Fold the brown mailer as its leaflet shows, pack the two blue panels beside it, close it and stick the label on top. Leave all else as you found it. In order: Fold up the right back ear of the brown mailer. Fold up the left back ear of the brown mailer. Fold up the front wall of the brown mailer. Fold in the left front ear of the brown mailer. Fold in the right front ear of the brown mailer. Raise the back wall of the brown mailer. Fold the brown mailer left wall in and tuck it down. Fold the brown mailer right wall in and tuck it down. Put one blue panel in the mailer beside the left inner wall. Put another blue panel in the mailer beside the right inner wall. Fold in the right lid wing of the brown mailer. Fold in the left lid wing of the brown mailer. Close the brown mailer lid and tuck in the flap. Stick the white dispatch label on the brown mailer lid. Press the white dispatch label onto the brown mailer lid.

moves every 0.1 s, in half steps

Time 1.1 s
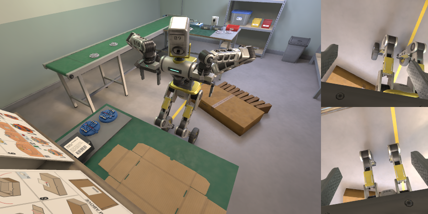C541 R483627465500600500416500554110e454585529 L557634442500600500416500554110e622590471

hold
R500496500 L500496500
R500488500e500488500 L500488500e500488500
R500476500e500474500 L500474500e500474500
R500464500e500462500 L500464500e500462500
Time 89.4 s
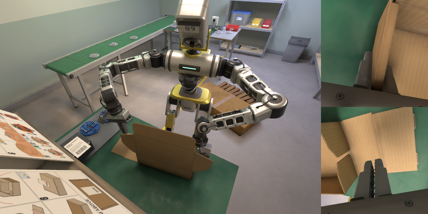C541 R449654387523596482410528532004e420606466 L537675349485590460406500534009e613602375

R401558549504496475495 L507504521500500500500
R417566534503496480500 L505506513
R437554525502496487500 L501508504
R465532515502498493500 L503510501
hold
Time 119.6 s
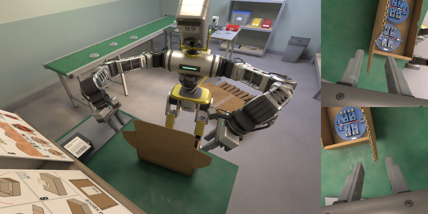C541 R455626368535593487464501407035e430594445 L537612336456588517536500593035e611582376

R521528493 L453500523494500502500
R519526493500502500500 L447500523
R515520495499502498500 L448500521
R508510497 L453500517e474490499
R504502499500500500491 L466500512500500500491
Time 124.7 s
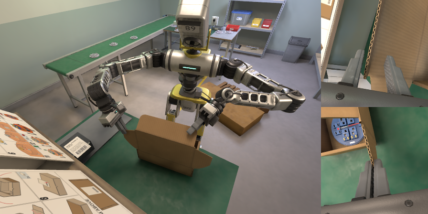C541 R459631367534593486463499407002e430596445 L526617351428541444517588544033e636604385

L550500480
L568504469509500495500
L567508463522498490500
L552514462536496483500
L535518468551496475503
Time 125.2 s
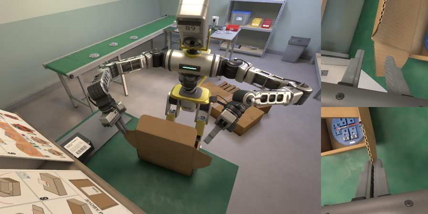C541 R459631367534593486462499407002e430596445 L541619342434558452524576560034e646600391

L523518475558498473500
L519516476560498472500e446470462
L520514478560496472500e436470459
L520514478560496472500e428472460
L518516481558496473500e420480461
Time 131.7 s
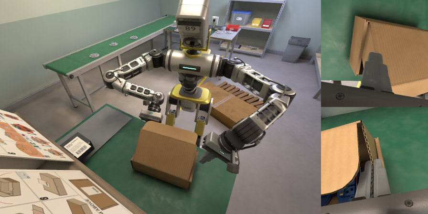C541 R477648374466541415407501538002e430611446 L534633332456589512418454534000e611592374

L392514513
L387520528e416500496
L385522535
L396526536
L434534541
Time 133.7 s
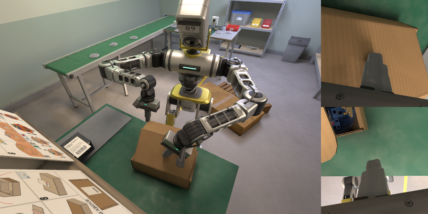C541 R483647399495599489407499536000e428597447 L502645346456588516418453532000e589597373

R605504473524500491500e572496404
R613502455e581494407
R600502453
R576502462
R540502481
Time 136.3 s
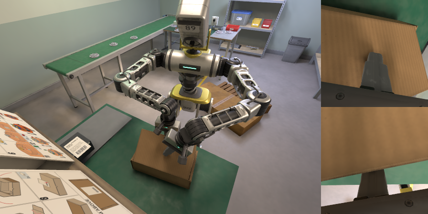C541 R506658376498600497406499535000e452602423 L503645348452587513419451532000e593598373

R497498497 L509552520
R499496503 L505542515
L503528508
hold
R499500498
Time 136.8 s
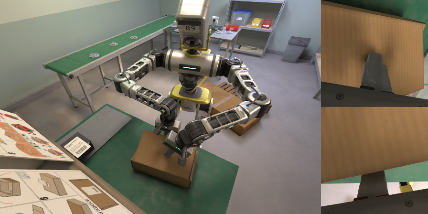C541 R506657376499600500407499536000e451602423 L503649350454587515419452532000e594599373

hold
L503526508502502495500
L502520506
L501512502502500495500
R496500495 L500504500
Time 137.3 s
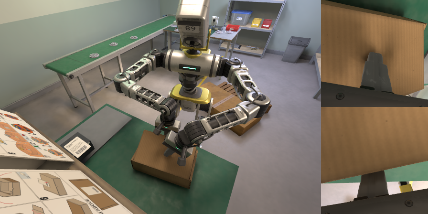C541 R506657376499600500407499536000e452602423 L503649350455588516418453532000e593599373

R495500493 L499498498501498497500
R495498491500498500500
R495498491 L498500501
R495498491498498501500
R495500491
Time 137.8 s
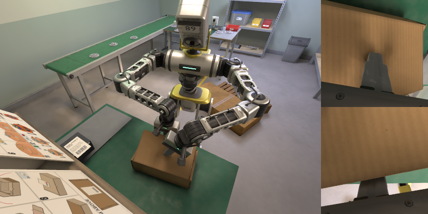C541 R505657375499600500406499535000e452601423 L503648350456588516417453531000e592599373

L501504502
L501508502
L501510504e504496499
L501512504
L501510504
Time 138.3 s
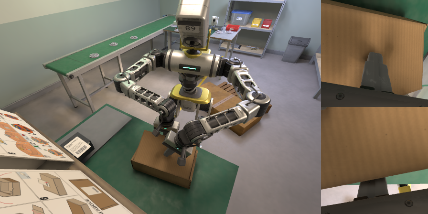C541 R505657374499600500406499535000e452601423 L503649350456588516417453531000e593598373

L501512504
hold
hold
hold
R508490529e489486506 L501510502
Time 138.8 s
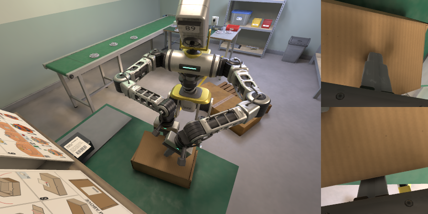C541 R505657375499600500406499535000e452601423 L504650351456588516417453531000e593598373

R510480556499498504510 L501516504
R466470548496486525507 L502518506
R415464522492474548500 L502520506
R382460502490470561505 L502520506
R371462491490468565507e485442518 L502520506
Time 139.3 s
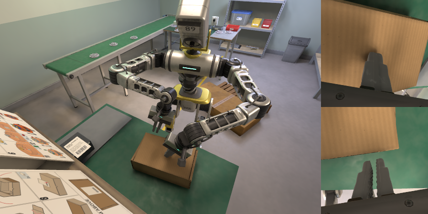C541 R487648383465593490407467519011e447592426 L504653352455588516417453531000e594600373

R369466486490468567500e489432521 L503518508
R369474486490468567504e487442524 L503518509
R371488485490468567500e483470523 L506516511
R371502485490466567504e480490522 L506516511
R373518484488466568500e479504518 L505516507
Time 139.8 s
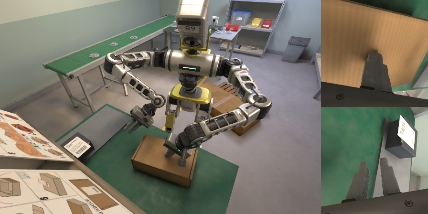C541 R456644379427560468436423501019e442581433 L504656353455588515418453531000e595601373

R375530484488466568505e479522514 L504516505
R379540482490466565500e470556517 L501516504
R386548484491468563500e456584531 L503520503
R404544488491472557500e461588533
R426536490493478545500e472568529 L503516503e498512501
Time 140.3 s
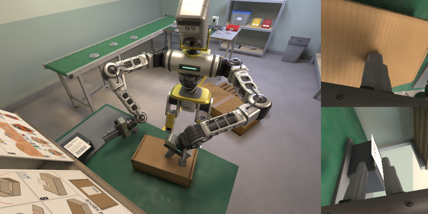C541 R424654375420505440494400499024e434595439 L505657353455588515418452531000e596602373

R459520493496486525500e484538521 L503494503e500494500
R487508498499494509503e495512508 L501470502e495474498
L492438490498500494500e478464499
L482418475497500491500e461456504
L474418463495500487500e437452508
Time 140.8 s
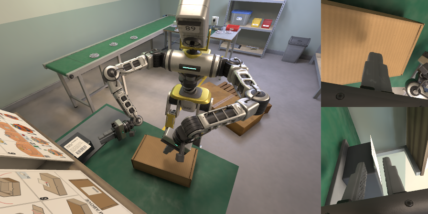C541 R421656375422499437501400500027e432600442 L503646351459590515416456531000e591595373

L469424460495500487500e422456513
L472438463495500487500e422464520
L478452470497500491500e431470521
L489472483498500494500e461482514
hold
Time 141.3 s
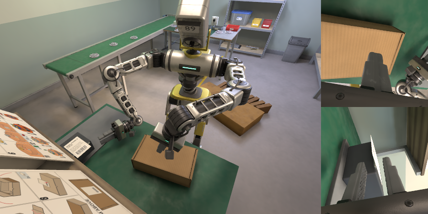C541 R420656375422499437501400500027e432600442 L497631343468594512412466533000e574587377

hold
hold
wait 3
L498502501
hold
hold
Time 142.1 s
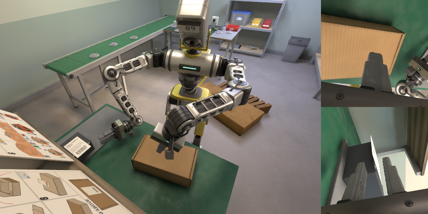C541 R420656375422499437501400500027e432600441 L497631343468594512412466533000e574587377

hold
R491502493
R479504484e495510508
R470504477e489516517
R465502472500500500497e492518513
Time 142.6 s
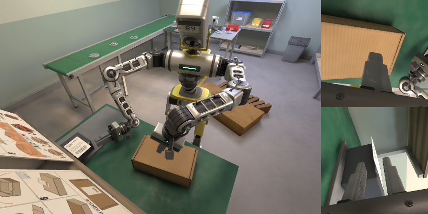C541 R417656371422499437501400500027e431602443 L497631343468594512412466533000e574587377

R464502471e491518516
R466500472e492516513
R470500477e496516508
R478498480e498510505 L500498500
R488500490e498506505
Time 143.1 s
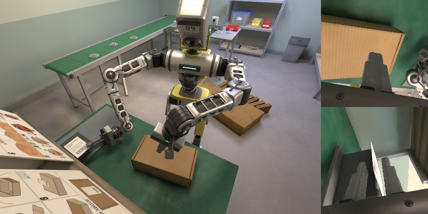C541 R408657364422499437501400500024e430606445 L497631343468594512412466533000e574587377

hold
hold
R501502502500500500476
hold
R500500500
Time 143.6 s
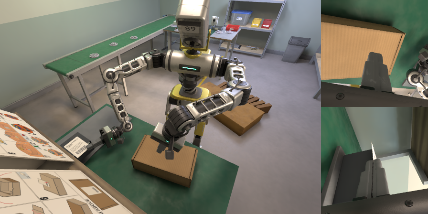C541 R408657364422499437501400500000e429607446 L497631343468594512412466533000e574587377

hold
hold
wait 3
R500486500e493496511
R500472500e488496519
R500464500e485498524
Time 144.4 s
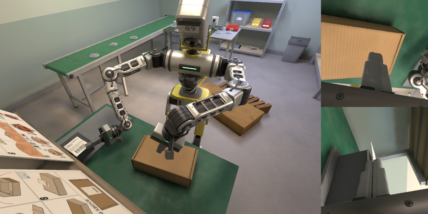C541 R408654364422499437501400500000e428606448 L497631343468594512412466533000e574587377

R502464499e487502524
R500466500
R503464501
R515450505
R531440508501494497500
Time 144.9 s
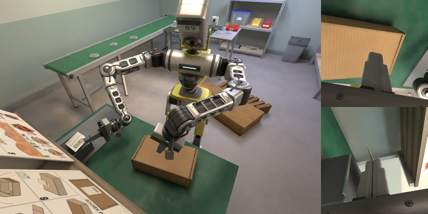C541 R410641365423499436501400500000e425603453 L497631343468594512412466533000e574586377

R564456500503470490500
R599480492507444483500e477470553
R620496491507430478500e481474558
R629500492508428476500e485480552
R633504492508428476500e490490542
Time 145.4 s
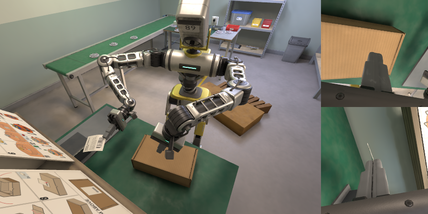C541 R438637363467514407486402490000e420596466 L497631343468594512412466533000e574586377

R634502494508428476500e493494532
R635502498509428478500e494496524
R632498501509428478500
R624500502507432478500
R612500504508438480500
